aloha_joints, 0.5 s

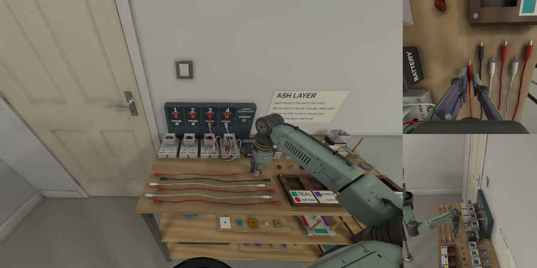R joints 81 96 -84 106 95 -95 116, 657 -236 840, 0 -4 -100, -100 2 0, 10. Torso joints 599. Base. Camera 244 1 1344, 81 1 -59, 2 -100 0
[1.414, 1.671, -1.470, 1.846, 1.659, -1.653, 2.028, 0.09, 0.599, 0.000, 0.000, 0.000]

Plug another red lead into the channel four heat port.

[1.274, 1.800, -1.330, 1.650, 1.792, -1.790, 1.712, 0.00, 0.599, 0.000, 0.000, 0.000]
